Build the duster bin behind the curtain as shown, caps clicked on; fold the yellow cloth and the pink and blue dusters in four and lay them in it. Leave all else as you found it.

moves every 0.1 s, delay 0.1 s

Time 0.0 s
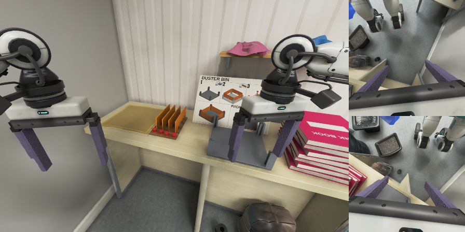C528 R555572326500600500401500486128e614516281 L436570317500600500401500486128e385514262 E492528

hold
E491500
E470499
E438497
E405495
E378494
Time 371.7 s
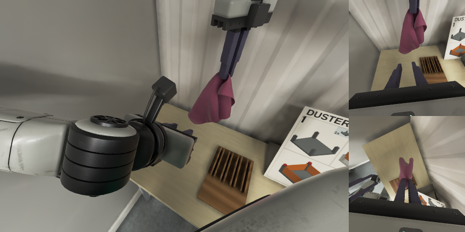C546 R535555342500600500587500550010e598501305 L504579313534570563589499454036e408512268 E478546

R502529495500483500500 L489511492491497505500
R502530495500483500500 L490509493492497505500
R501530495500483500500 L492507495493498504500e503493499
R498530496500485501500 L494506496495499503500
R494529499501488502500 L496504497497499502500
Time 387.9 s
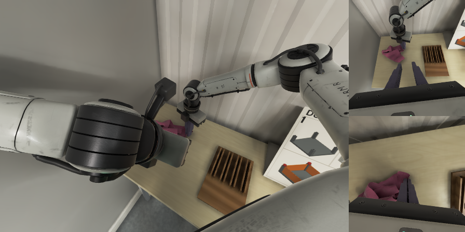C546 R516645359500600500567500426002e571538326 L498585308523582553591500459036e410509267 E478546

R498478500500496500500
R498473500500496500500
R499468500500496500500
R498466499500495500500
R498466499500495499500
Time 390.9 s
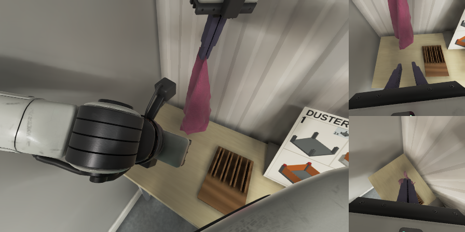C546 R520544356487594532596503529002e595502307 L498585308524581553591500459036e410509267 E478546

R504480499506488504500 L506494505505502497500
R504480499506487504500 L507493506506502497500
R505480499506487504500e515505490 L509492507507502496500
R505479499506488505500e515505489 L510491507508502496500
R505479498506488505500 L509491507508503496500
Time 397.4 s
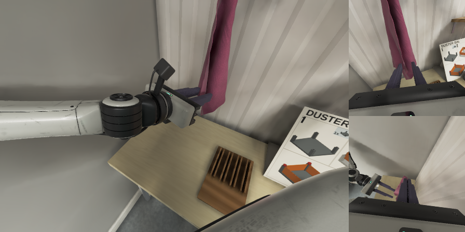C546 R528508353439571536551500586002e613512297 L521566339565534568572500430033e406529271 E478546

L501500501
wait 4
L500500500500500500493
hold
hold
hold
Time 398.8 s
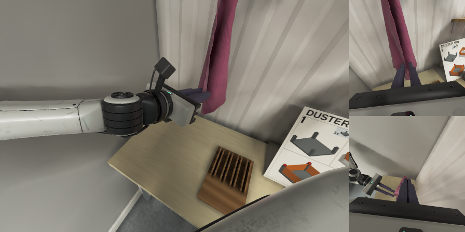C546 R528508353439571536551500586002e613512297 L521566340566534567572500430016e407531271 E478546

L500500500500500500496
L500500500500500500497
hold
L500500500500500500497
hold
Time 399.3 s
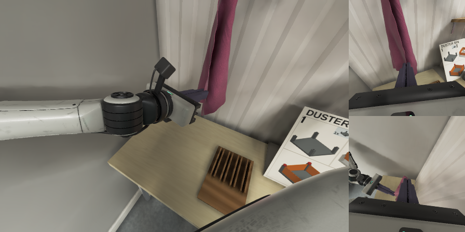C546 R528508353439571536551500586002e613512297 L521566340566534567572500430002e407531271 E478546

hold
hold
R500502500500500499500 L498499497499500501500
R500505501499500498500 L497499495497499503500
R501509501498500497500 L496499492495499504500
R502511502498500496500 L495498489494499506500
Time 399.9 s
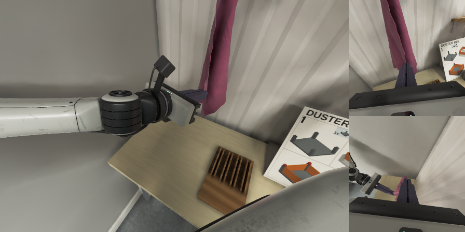C546 R528509353440572536551500586002e613512297 L521566339565537567572500431002e407528271 E478546

R502514503497500495500 L492497487492498507500
R502516503496500494500 L491497484491498508500e509450489
R502517503496500494500 L490496483490498509500e511449486
R502517503497500494500 L490496482490497509500e513454485
R501517503497501494500 L490496482490498509500e513459483
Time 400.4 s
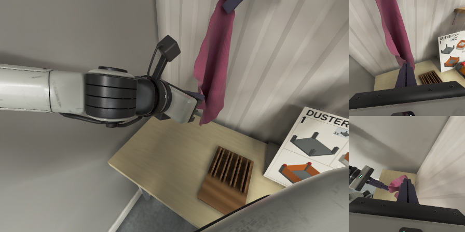C546 R529517354447579531551500586002e611511299 L516564331557554562574500433002e410506266 E478546

R501517502497501495500 L490497483490498509500e512466484
R501517501497500496500 L490496483489497509500
R501517501498500496500 L490496483489497509500
R501517501498500496500 L491495483490498508500
R500517500498500497500 L490496484490498508500
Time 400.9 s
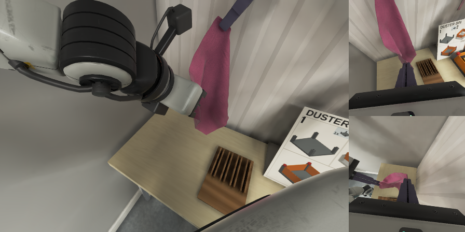C546 R529527355455585527552500586002e610512300 L511562322543573553577500437002e415490259 E478546

R500517500498500497500 L490496486489498508500
R500516500498500497500 L492495488489498508500
R500516500498500497500 L492495490489497508500
R500517500499500498500e501500499 L492495490489497508500
R500517500499500498500 L492495491490498508500
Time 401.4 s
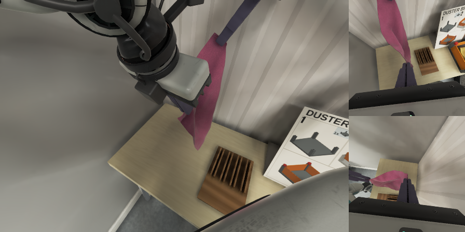C546 R530536356460589524552500585002e609513302 L506559314529588538580500440002e419488258 E478546

R500516499499500498500 L492495491490498508500
R500517499498501497500 L492495491489497507500
R500517500 L492495491489497507500
R500516500499500498500 L492494491489498508500
R500516499498500497500 L492494491490498508500
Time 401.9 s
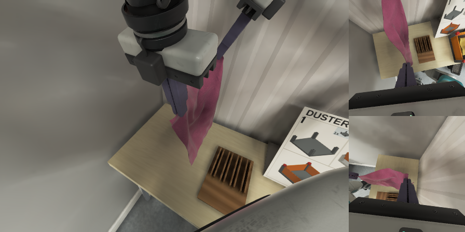C546 R529545355464591522553500585002e610515301 L501556309515597520583499444002e425487260 E478546

R499514499 L493495492491498507500
R499512500499500498500 L494496493493498505500
R500508500 L496497495495498504500
R500505500 L497497497496499503500
R500503500
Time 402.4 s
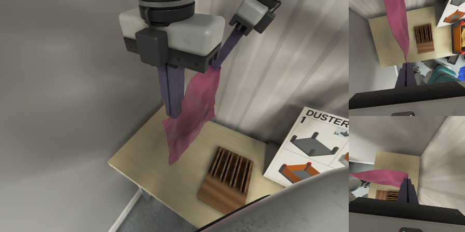C546 R529552355468593520553500585002e610516302 L498553305503600505584500446002e432487262 E478546

hold
hold
hold
hold
hold
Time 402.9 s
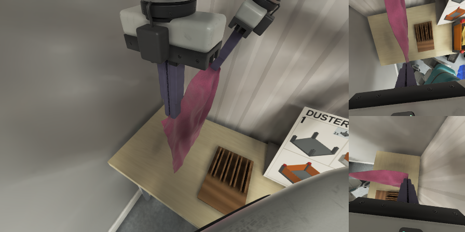C546 R529553355468593520553500585002e610516302 L498553305502600503584500446002e433487263 E478546

hold
hold
hold
hold
hold
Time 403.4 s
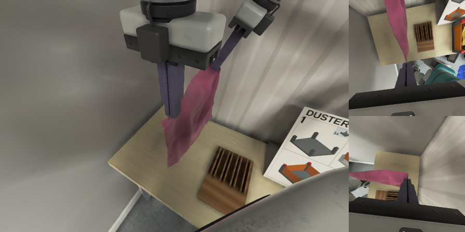C546 R529553355468593520553500585002e610516302 L498553305502600503584500446002e433487263 E478546

hold
hold
hold
hold
hold
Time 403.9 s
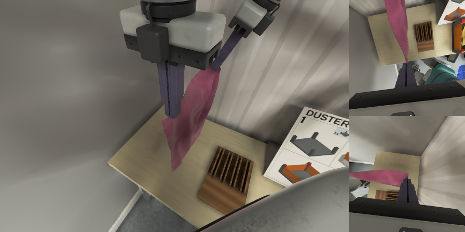C546 R529553355468593520553500585002e610516302 L498553305502600503584500446002e433487263 E478546

hold
hold
hold
hold
hold
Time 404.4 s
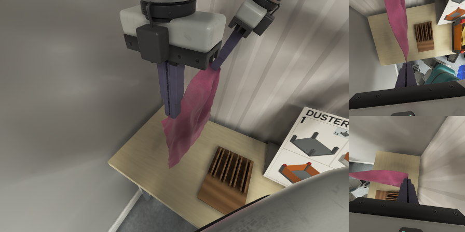C546 R529553355468593520553500585002e610516302 L498553305502600503584500446002e433487263 E478546

hold
hold
hold
hold
hold
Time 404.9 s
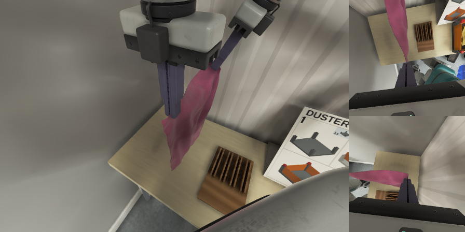C546 R529553355468593520553500585002e610516302 L498553305502600503584500446002e433487263 E478546

hold
hold
hold
L499500500
R497501502499500499500 L496501502
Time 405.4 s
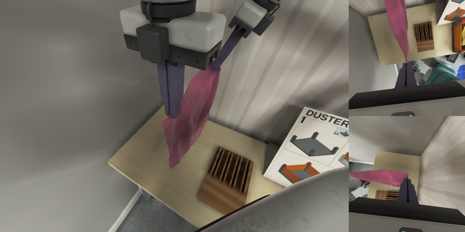C546 R529553355468593520553500585002e610516302 L498553305502600503584500446002e433487263 E478546

R493502505 L492502505500500501500
R488503508 L488503508
R485504510 L485504510501499501500
R481505512 L480505512502499502500
R477506514 L476505514
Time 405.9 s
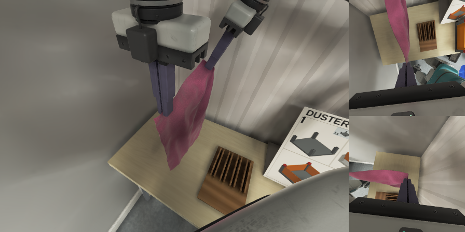C546 R525554358469593519553500585002e605514306 L493554308501600504585501447002e430488263 E478546

R476506516 L475506515501500502500
R476506516e480493511 L475506516501500502500
R476505515 L475506515501499502500e492502498
R476504515 L475505515502499502500
R476506515 L475505516502500503500
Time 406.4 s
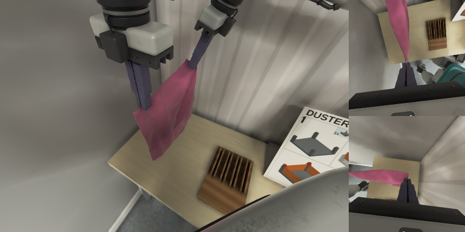C546 R512557366469593519553500585002e594511313 L479557316497600506585505447002e424490263 E478546

R476506516 L475506516
R476508516 L476508515501500502500
R477509515 L477510514502499502500
R478512513 L478514513502499502500
R480516512 L480517512501500502500
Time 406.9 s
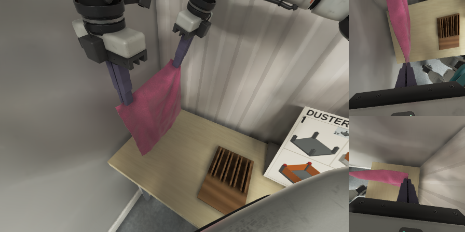C546 R499561375469593519553500585002e580511319 L466561324493599508585510448002e420493263 E478546

R482520512 L482520511501500502500
R486522510 L487523509
R493524504 L495525503
R502526499500500499500 L504526498500500499500
R510525494499500499500e509505500 L512524493499500498500
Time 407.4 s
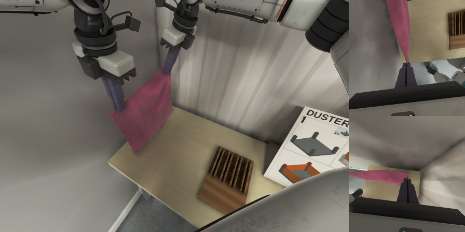C546 R490572380469593519553500585002e572515323 L458573329491599509584512448002e416499265 E478546

R515523491499500499500 L516522490499500498500
R519519488499500498500 L519519488499500498500
R521518486498499497500 L521517487498500497500
R521516486498499497500 L521516486498500497500
R521516487498500498500 L521516486499500498500
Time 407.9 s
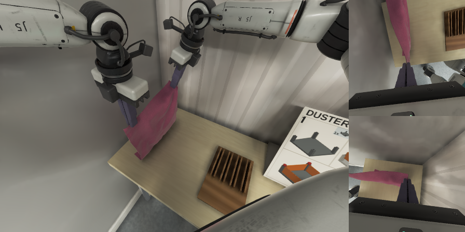C546 R498584375472594518553500585002e580518321 L467585324495600507585508448002e417503268 E478546

R522516487498500498500 L521516487499500498500
R522517486498500497500 L521517487498500498500e509503505
R520518487498500497500 L519519488498500498500
R518520488498500497500 L518519489499500498500
R518521488497500497500 L518520489
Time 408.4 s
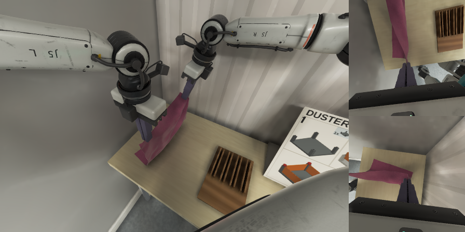C546 R510594368476596515553500585002e589521318 L478594316499600504585503447002e421505271 E478546

R518521488497500497500 L518521488500500499500
R518521489498499497500 L518521489499500498500
R518522489498499496500 L517521490
R516523490498500496500 L515523490
R514524491498500496500 L513523491
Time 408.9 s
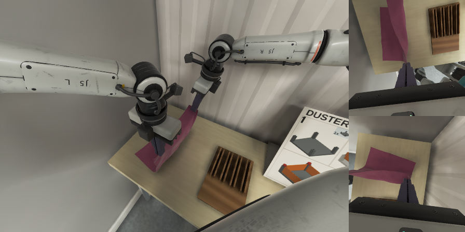C546 R520606361482598511553500585002e595526316 L488606311501600503585500447002e426510274 E478546

R511522493498500496500e499503501 L511521493
R509518494498500497500 L509518495
R506513496499500498500 L506513497
R505510497 L504509497
R502505499499500499500 L502505499
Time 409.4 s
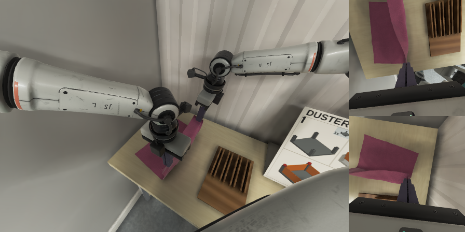C546 R526616358488599507553500585002e596528316 L493616307501600503585500447002e431515277 E478546

hold
hold
hold
hold
hold
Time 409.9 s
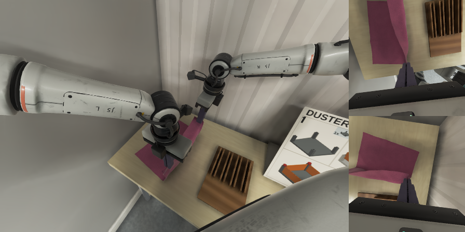C546 R526617357489599506553500585002e595528316 L494618307502600503585500447002e432516278 E478546

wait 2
R499500501 L498500502
R497499503501500501500 L495499504500500499500
R494499506501501501500 L492499507499501499500
R492499508501502500500 L491499509499502499500
R490499510501502500500 L488499511499502499500
R489499512501502501500 L486499513500502499500
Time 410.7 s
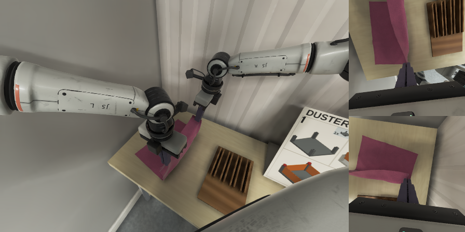C546 R524617360488599508555500584002e593528317 L491617309503600502584499445002e429517277 E478546

R488500513501503501500 L485499514500502499500
R488501512501503501500 L485500514499502499500
R489504512501503501500 L485502514499503499500
R489506512501503501500 L485505514499503499500
R489508511 L485507513500502499500
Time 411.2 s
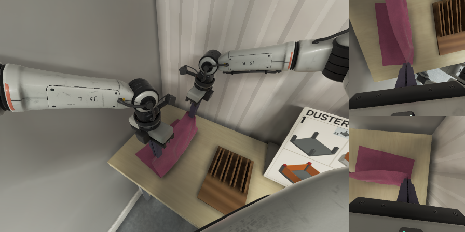C546 R518618366487599510559500581002e587529321 L483617317505600501581496442002e423520277 E478546

R490510510500502500500 L486508513500502499500
R491511509501503500500 L487509513500502499500
R492512509 L487511512499502499500
R493513508501502501500 L488512511499502499500
R493513508500502501500 L489513511500502499500
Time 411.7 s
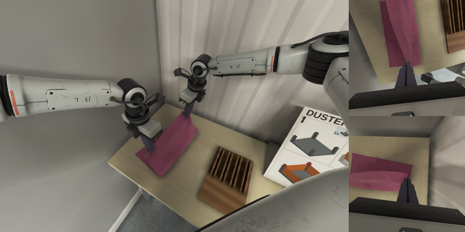C546 R512623372487599511562499578002e579532324 L475622324507600499578494438002e420526277 E478546

R494514507500502500500 L489514511500502500500
R493514507e487504503 L489515510500502500500
R494514507501501500500 L490516510500502499500
R494514506501502501500 L490516509499502499500
R495515505 L491517508
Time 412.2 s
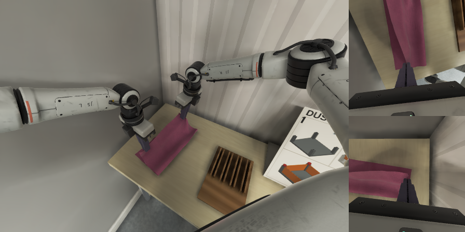C546 R509631376487598512565500576002e573536325 L469630330508600498576493435002e420534277 E478546

R496515505 L492517508500501500500
R496513504500501500500 L493515506
R497511503 L495513505500501499500
R498508502 L497510504
R498506502 L498507502
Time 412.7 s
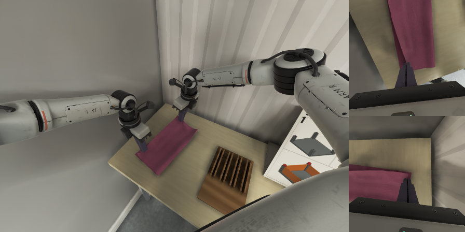C546 R507639378487598512566500575002e568541326 L465638333509600497574491434002e421541278 E478546

L499503501
R500501500
L500500500
R501500500500501500500
hold
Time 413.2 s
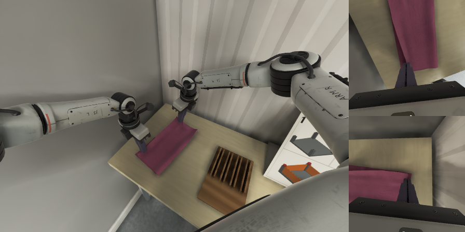C546 R506640378487598512566500575002e567542326 L464640334509600497574491434002e422543278 E478546

R500500500
R500500500500500500524 L500500500500500500524
hold
hold
hold
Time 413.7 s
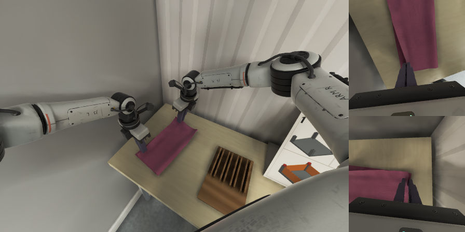C546 R506640378487598512567500574023e567542326 L464640334509600497574491434002e422543278 E478546

hold
hold
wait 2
R501497501 L499497501
R501493502 L497493503500501501500
R502487503 L495488505501501501500
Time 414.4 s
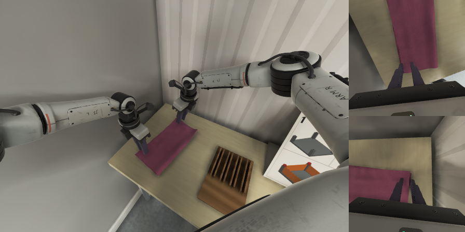C546 R506640378487598512567500574026e568542326 L464640334509600497574491434026e422543278 E478546

R503483503499500499500 L495484505501501501500
R502479501 L495479504502500502500
R500477499499500498500 L497476502503500503500
R500478498499500498500 L499477501502500503500
R500481498498500499500 L500481500502500503500e500482499
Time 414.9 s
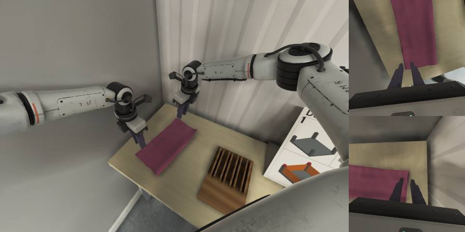C546 R507630379488599511567500574026e569537326 L462630336506600500574496433026e420536277 E478546

R500486499 L500486500e500486499
R500491499499500499500 L500490500501500501500e501490500
R500495500 L499495501e500497500
L500498501e501500501
hold
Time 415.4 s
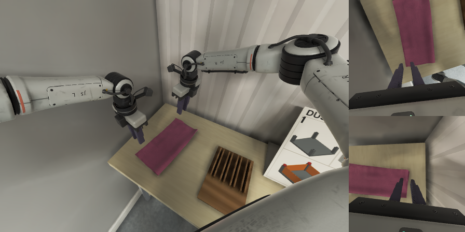C546 R507623379490599509567500574026e569534326 L461623337502600503574500433026e420529277 E478546

hold
R500501499500500500540 L502498496500498500500
R500500500500500500540 L505495491501496500500
R500500500500500500540 L508492486501494500500
R500500499500500500540 L511490482502491499500
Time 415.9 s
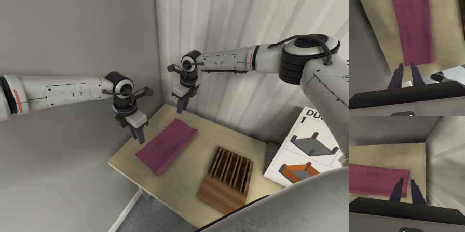C546 R507623379490599509567500574034e569534326 L463622335502600503576500435026e419528276 E478546

R498501496500500500537 L514487477502489499500
R497501492500499499500 L517484473502488499500
R494501487499499499500 L517483472502487499500
R492501483498499499500 L517484472502486498500
R490502478498499498500 L518484472503486498500
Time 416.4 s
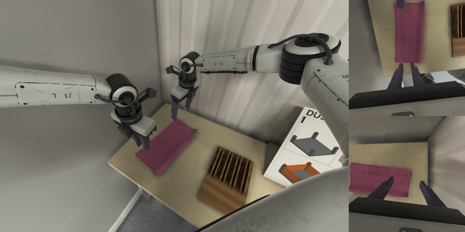C546 R506623375491599508566500575093e569534326 L470615322503600508588502452026e416516273 E478546

R488503475498499497500 L517484472503486499500
R487503473498499497500 L517483471502486499500e509474492
R487503473498499497500e490495501 L517484472502487499500e511474492
R488505473497499498500e490496501 L515486476502489499500e510479493
R488507474497499498500 L512489480501490499500e508484495
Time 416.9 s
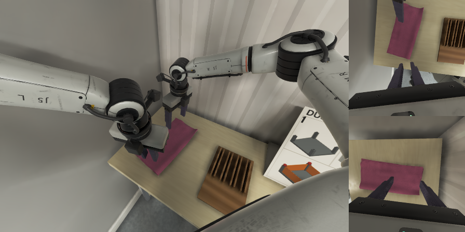C546 R499625362496600505565499576093e565532327 L480605307502599515597501476026e419502269 E478546

R489512476498499498500 L509492485500492499500
R489515477498500498500 L507494490500495499500
R491519480 L504497494
R493521483499500499500
R497522490 L500500500500500500500
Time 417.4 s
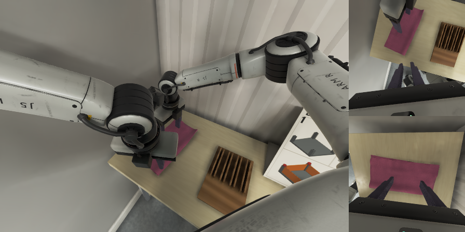C546 R493632349499600501564500576093e559534327 L485602299502599517599500488026e422497267 E478546

R498520496
R500515500
R500511500
R500506500
hold
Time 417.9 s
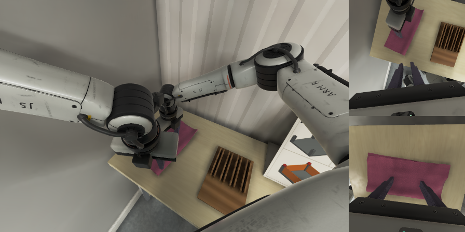C546 R493641346500600500564500577093e556539327 L485601299502599517599500488026e422497267 E478546

hold
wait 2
R500501500
R500502500
R500504500
R500504500
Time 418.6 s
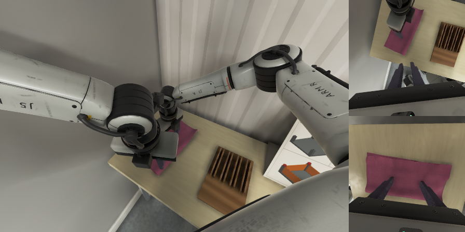C546 R493643346500600501564500577093e556539327 L485602299502599517599500488026e422497267 E478546

R500504500
R499504500
R500505500499500500500
R500505500
R500504500
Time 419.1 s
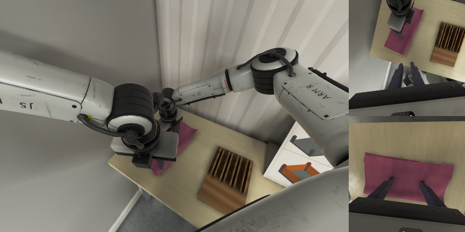C546 R493645346500600500564500577093e556541327 L485602299502599517599500488026e422497267 E478546

R500504500
R500505500
R500500500
hold
R500501500500500500500
R500501500500500500497
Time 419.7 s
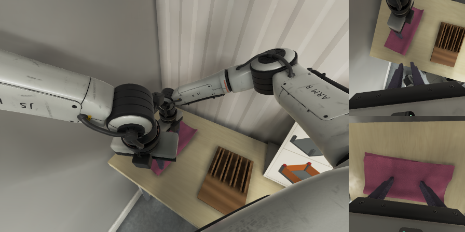C546 R492645346500600500564500577093e555541327 L485602299502599517599500488026e422497267 E478546

R500501500500500500509
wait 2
R500502500
R500504500
hold
R501505500
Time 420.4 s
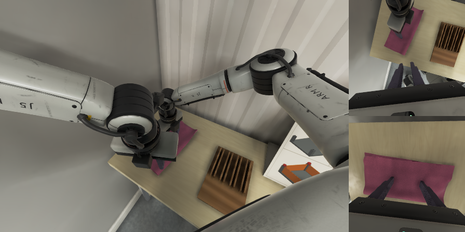C546 R492645347500600500564500576091e555542327 L485601299502599517599500488026e422497267 E478546

hold
hold
R500505500500500500497
hold
hold
R501505500500500500508
R501505500500500500497
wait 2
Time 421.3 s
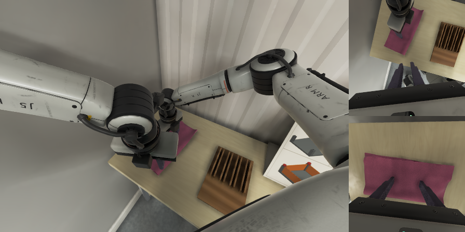C546 R492645347500600500564500576089e555542327 L485602299502599517599500488026e422497267 E478546

R501504500500500499497
hold
R501504500500500500497
R501505500
R501505500500500500497
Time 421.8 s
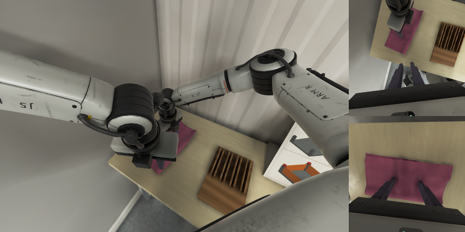C546 R492645347500600500564500576081e555542327 L485601299502599517599500488026e422497267 E478546

hold
R501505499499500499497
hold
R501505499500500500497
hold
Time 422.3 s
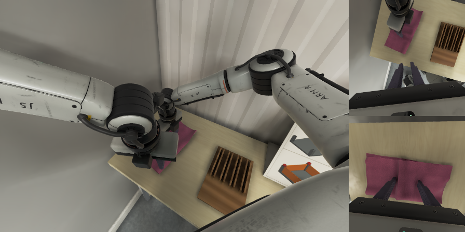C546 R492645347500600500564500576073e555542327 L485601299502599517599500488026e422497267 E478546

R502505500500500500497
hold
R501504499500500499497
hold
R502505500499500500497
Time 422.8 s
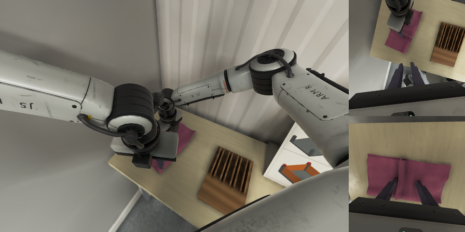C546 R492645347500600500565500576067e555542327 L485602299502599517599500488026e422497267 E478546

hold
R502505500500500500497
hold
R501505499500500499497
hold
